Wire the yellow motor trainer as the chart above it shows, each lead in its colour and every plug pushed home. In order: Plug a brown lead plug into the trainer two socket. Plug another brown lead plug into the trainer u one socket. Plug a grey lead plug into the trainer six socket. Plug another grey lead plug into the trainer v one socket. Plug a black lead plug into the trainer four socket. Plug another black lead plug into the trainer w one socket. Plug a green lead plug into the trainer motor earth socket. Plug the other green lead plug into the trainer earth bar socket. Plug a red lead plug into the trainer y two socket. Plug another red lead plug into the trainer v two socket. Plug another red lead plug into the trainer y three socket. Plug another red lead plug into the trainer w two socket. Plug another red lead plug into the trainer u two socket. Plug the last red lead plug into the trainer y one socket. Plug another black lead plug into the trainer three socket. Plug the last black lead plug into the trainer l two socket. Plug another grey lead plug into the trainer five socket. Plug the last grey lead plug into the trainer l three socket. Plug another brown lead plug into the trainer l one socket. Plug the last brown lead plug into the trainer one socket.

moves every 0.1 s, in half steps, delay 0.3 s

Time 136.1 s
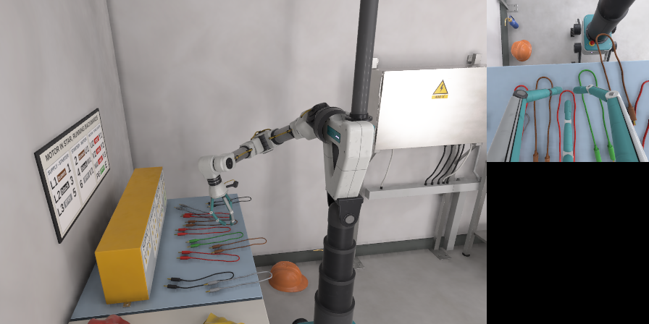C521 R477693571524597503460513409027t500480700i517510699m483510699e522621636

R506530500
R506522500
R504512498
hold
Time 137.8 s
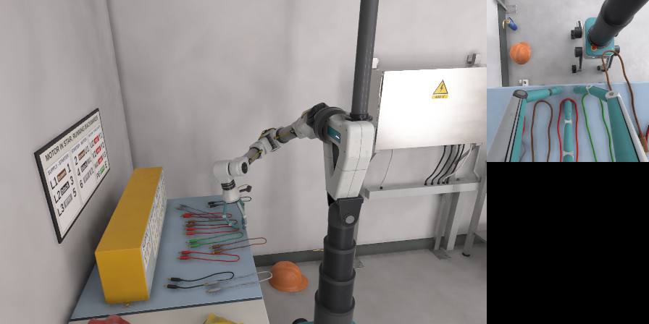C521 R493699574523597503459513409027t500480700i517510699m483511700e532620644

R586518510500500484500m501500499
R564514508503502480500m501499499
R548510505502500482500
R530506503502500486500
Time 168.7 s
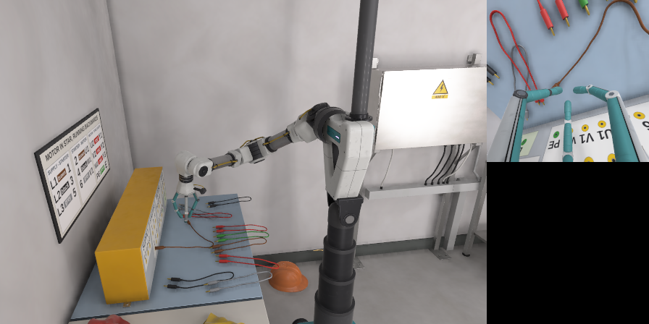C521 R428689577490599512423500436026t500480700i517510700m483510699e511627620

hold
hold
hold
R502500498
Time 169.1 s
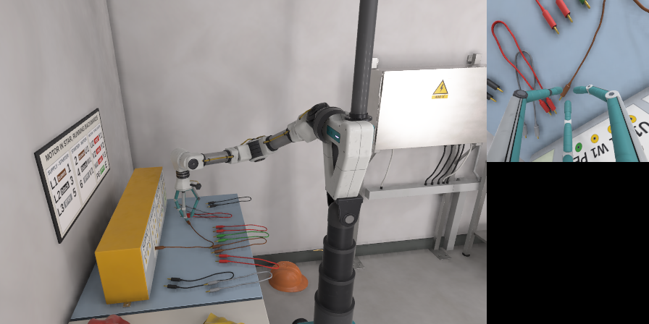C521 R428693586500600500414500448026t500480700i517510700m483510699e512626623

R502508500500502500500
R502520500
R500530500
R500534500
R502530500
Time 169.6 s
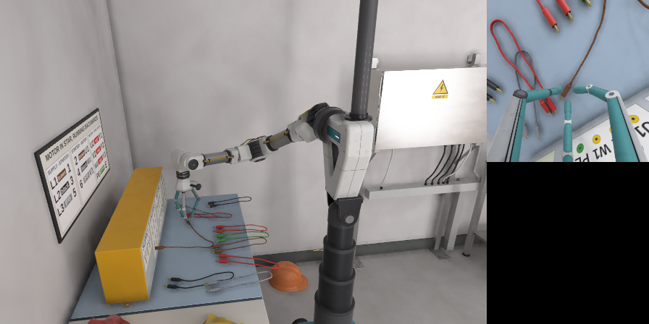C521 R428694586500600500414500449026t500480700i517510700m483510699e513627623

R502522498t500503500i498498500m502499500
R502512498t500505500i496497500m504498500
R502504498t500505500i496498500
Rt500505500i496498500m504498500
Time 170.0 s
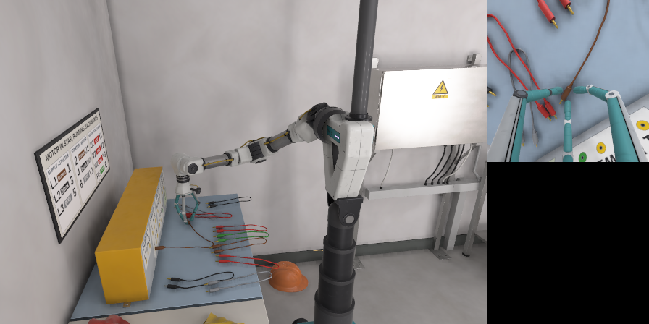C521 R428699586500600500414500449026t500480700i517510700m483510699e513628622

Rt500501500i499500500m504498500
Rt500502499m500499500
Rt500506498i493496498m504497498
Rt500510497i488493496m508494496
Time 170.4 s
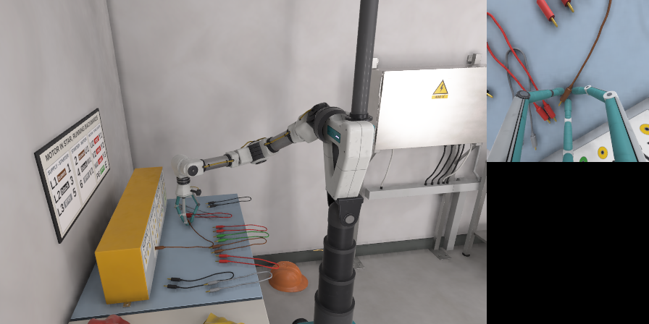C521 R428700586500600500414500449018t500485700i514508700m487508699e513629621

Ri489493496
Ri494493497
R502500498502498500500i498493498m504494498
R502500498502478502500
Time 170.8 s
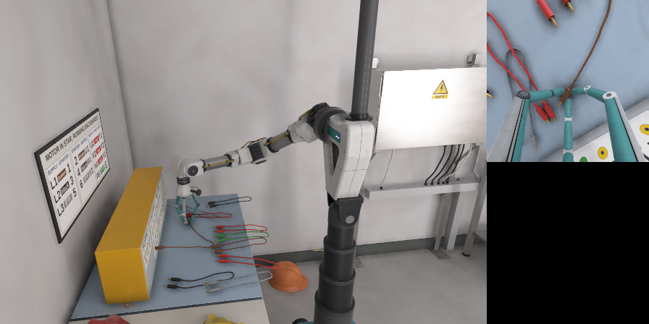C521 R428701586500600500414500449014t500486699i510508699m489508698e513629621

R502502498500454502500
R502502498500436502500i494494497m506495498
R504502500500428500500
R504502500500424500500
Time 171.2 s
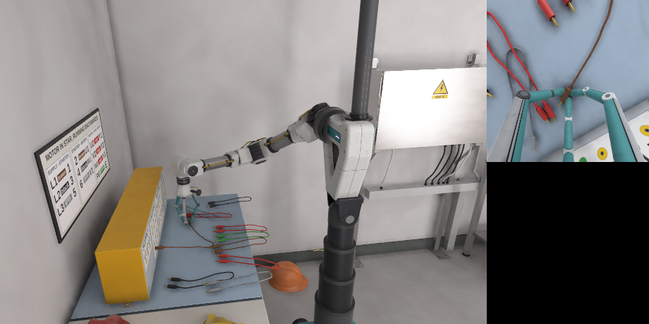C521 R428701586500600500415500447011t500486699i508507698m491507698e513629621

R504502500502428502500
R506502500508446514500
R510502498515470528500
R514504494519488540500m505493498
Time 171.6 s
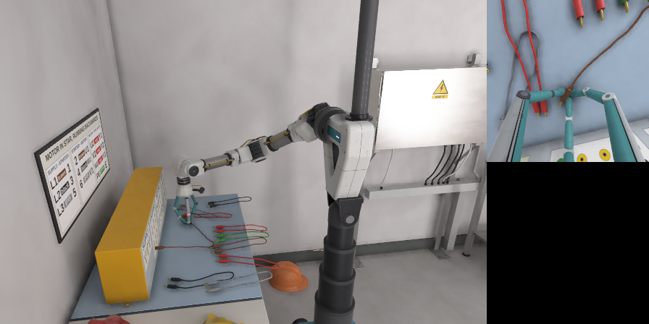C521 R428701586500600500441500420011t500487699i508508698m492508698e513627623

R516504494519496546500
R516506492519498548500
R516506492519498548500i497492498
R516508492519498548500e549518527
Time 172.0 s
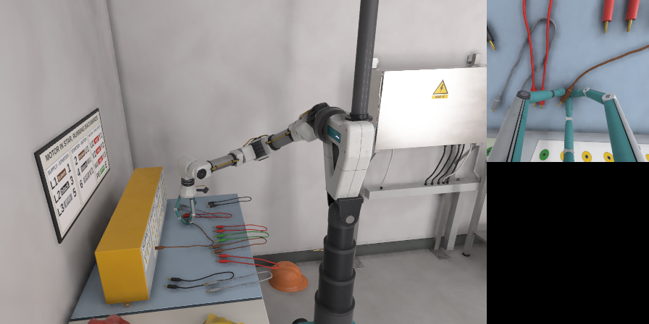C521 R428701586487599506460500408011t500487699i507508698m492508698e517627628

R514508492517500544500
R510506494511500532500
Ri499492499
hold
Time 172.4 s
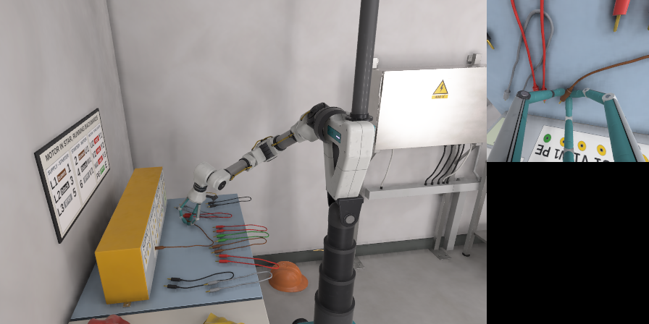C521 R428701586461591517461500408010t500487699i506508697m492507698e526630633

hold
R504502498
Ri500492499m503494497
R504496498t500513495i496489497m508491495
